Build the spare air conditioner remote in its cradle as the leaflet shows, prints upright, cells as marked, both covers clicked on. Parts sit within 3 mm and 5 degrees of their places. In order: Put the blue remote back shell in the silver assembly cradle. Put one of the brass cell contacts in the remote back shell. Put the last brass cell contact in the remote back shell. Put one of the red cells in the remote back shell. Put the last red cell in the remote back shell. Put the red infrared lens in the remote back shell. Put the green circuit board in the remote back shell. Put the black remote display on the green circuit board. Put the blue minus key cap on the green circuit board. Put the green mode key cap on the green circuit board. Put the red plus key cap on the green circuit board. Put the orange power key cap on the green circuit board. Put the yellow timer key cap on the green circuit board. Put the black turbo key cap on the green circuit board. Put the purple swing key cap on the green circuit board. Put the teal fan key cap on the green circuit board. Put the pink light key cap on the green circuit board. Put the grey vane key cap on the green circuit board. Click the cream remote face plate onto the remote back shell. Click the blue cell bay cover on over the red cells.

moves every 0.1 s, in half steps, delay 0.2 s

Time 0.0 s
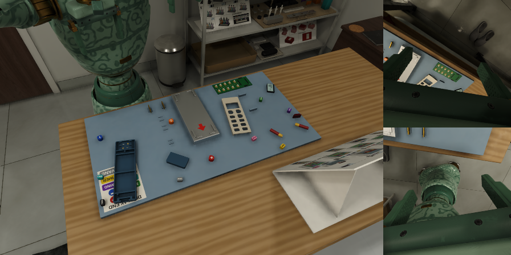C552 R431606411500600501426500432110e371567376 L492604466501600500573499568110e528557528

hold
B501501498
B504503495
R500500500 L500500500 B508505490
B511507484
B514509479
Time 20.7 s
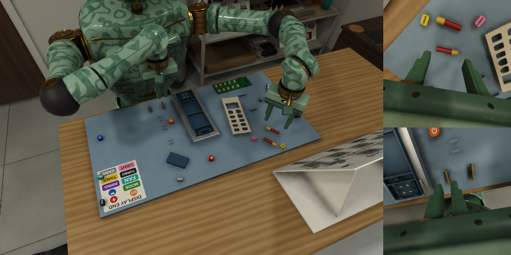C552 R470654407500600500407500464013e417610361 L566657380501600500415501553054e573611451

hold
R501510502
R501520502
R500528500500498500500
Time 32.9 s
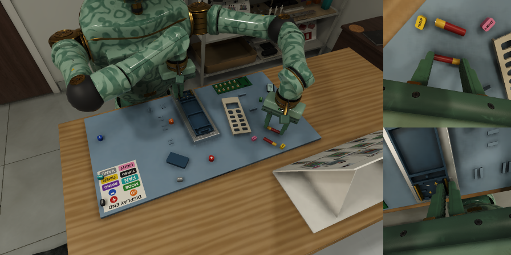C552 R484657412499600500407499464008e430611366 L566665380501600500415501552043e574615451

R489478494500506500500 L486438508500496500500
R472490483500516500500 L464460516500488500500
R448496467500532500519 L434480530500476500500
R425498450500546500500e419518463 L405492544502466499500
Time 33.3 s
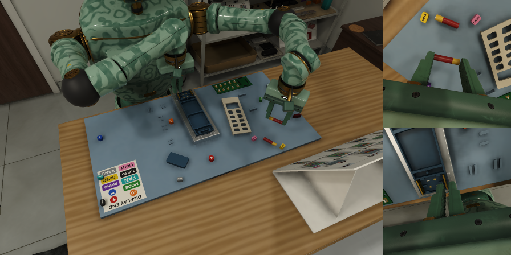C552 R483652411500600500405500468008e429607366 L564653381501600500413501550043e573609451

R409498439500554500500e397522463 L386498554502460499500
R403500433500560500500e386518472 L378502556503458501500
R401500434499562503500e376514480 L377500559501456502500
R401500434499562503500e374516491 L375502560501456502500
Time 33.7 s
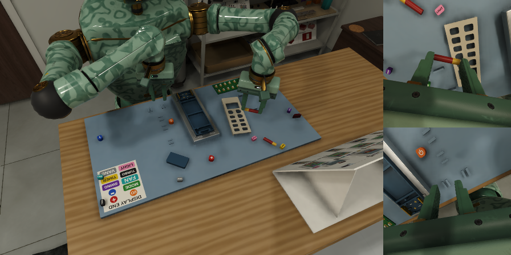C552 R466651399500600500400500502027e412610359 L543651390502600499404502526043e574610453

R401498434501560502500 L375502560501456502500
R399498434501562502500 L375500558501456502500
R402500436499560503500 L380500556501456502500
R403500435499560503500 L388502553501460502500e448530422
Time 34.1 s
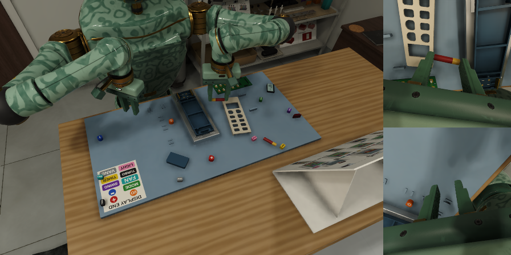C552 R444651385500600501411500546027e384614357 L516651402501600499400501493043e572613447

R415504443498552501500 L409504542503468501500
R435512455498540501500 L440506528503478501500
R459520473501526502500 L470510516501488502500
R483522490501512502500 L488518507
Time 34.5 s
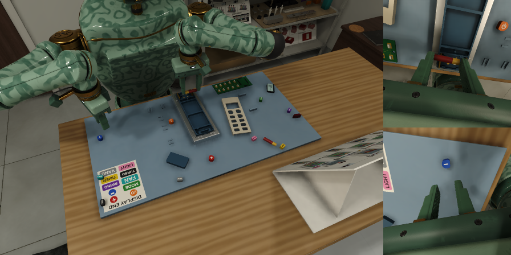C552 R425652373501600501437500578027e358616365 L495652412501600499406500467043e561618432

R495518498 L496516501
hold
hold
hold
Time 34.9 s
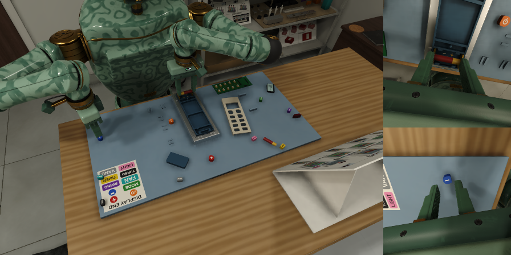C552 R421657370500600501444499583027e352619368 L492655413500600500407500464043e559621429

L498502501
L498506501
L498508501
L498508501
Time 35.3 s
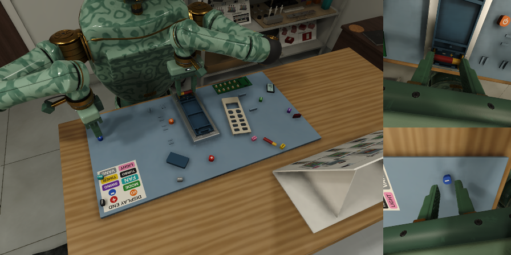C552 R421657371500600501444499583027e352619368 L492655413500600500407500464043e559622429

L498508501
L500506500
L501504502
hold
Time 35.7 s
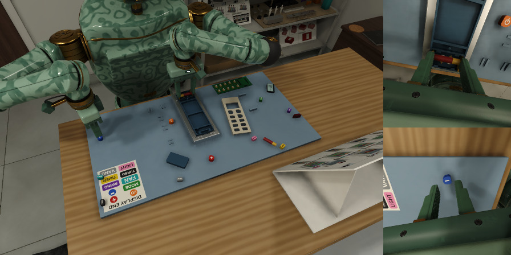C552 R421656371500600501444499583027e352619368 L492657413500600499407500464043e559623429

hold
hold
L500498500500500500514
L500498500500500500504
hold
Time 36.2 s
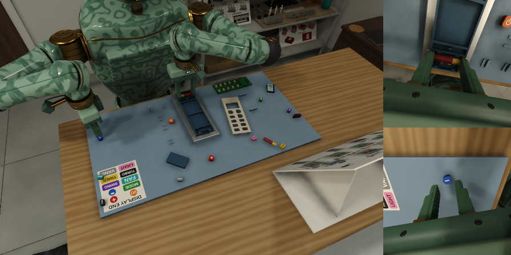C552 R421656371500600501444499583027e352619368 L492658413500600499407500464043e559623429

hold
L499492503
L499476503
L498470501
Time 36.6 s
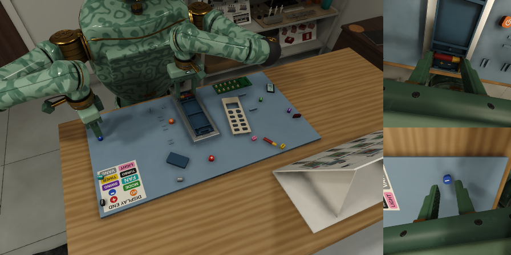C552 R421657371500600501444499583027e352619368 L492657413500600500407500464047e559623429

L500474500
L512482493500504500500
L531490481500512500500
L555496465500524500500
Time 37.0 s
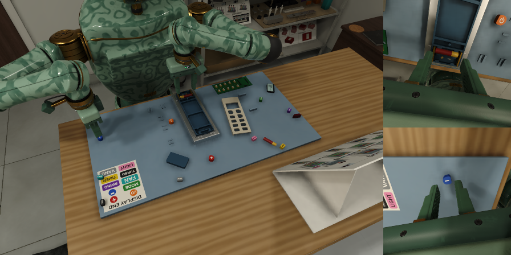C552 R421657371500600501444499583027e352619368 L492652413500600499407500464047e558620429

L582498446500536500500
L599498435501544502500
L607498432498546501500
L608498430498546501500
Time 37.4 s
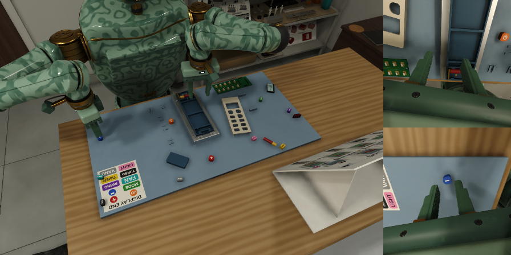C552 R421656371500600501444499583027e352619368 L506651404500600500401500485047e565616437

L610498429497546499500
L610498429497548499500
L610496429497548499500
L607496428497546497500
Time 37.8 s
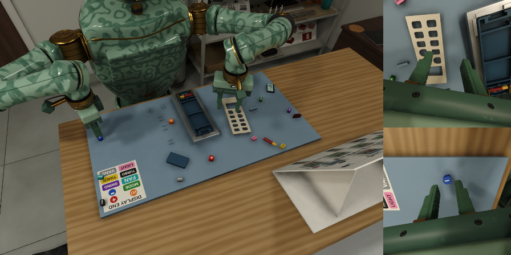C552 R421657371500600501444499583027e352619368 L530652389499600500402499520047e570611446

L605498429497546497500
L594504437499540498500
L572516453499530496500
L544524470497520497500
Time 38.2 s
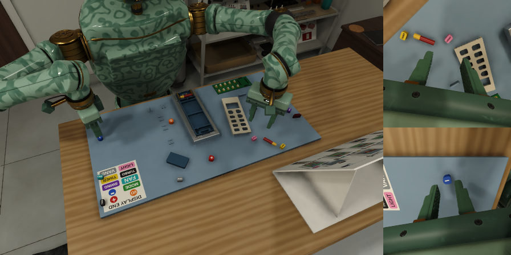C552 R421656371500600501444499583027e352619368 L554652374500600501414499552047e568607444

L520524486
L505518496
hold
hold
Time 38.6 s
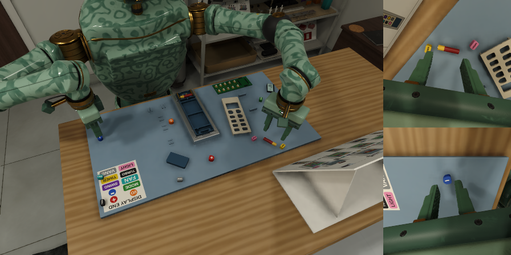C552 R421656371500600501444499583027e352619368 L562656368501600500421500562047e566608440

hold
L496508501500502500500
L494520502
L496528501
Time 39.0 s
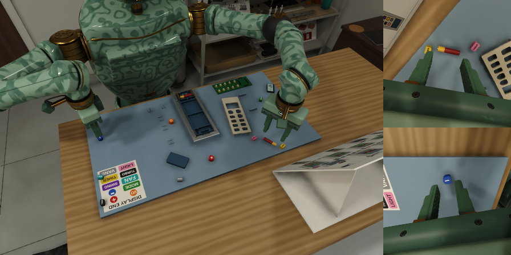C552 R421656371500600501444499583027e352619368 L562657368501600500421501562047e566609440

L496530501
L498524501
L499518503
L499512503
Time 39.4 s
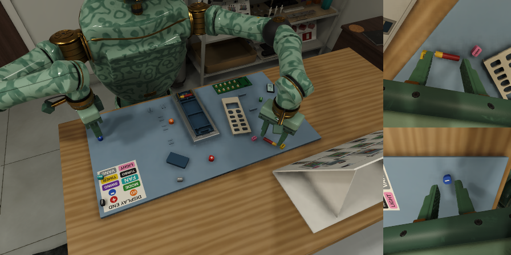C552 R421657371500600501444499583027e352619368 L561663368501600500422501562047e567612440

L500506500500500500489
L500502500
hold
hold
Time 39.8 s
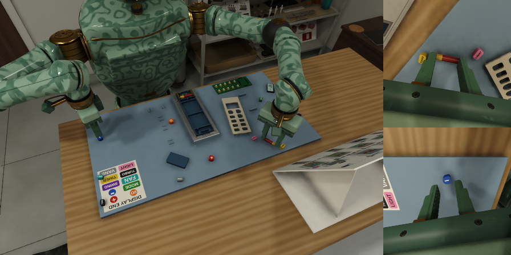C552 R421656371500600501444499583027e352619368 L561665368501600500422501562036e567613440

L501500502
L501488502
L501468502
L499444503
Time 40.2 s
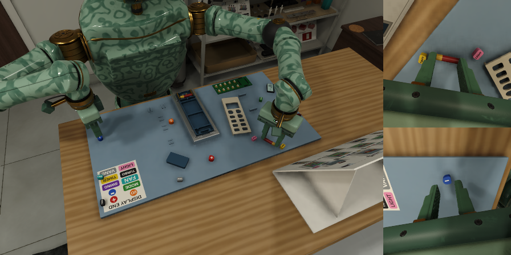C552 R421657371500600501444499583027e352619368 L561665368501600500422501562036e567613440

L493432505
L478446515500492500500e499476509
L460470529500482500500e510496515
L437488546500472500500
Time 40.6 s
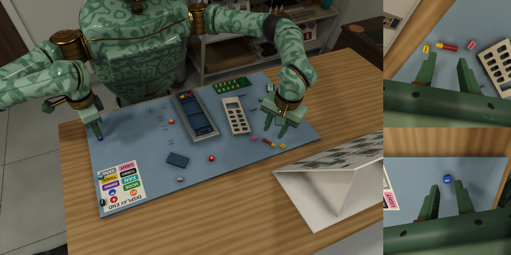C552 R421656371500600501444499583027e352619368 L560654369501600500421501562036e566607440

L416498561503464501500
L404500568503460501500
L399500572503458501500
L397500573501458502500
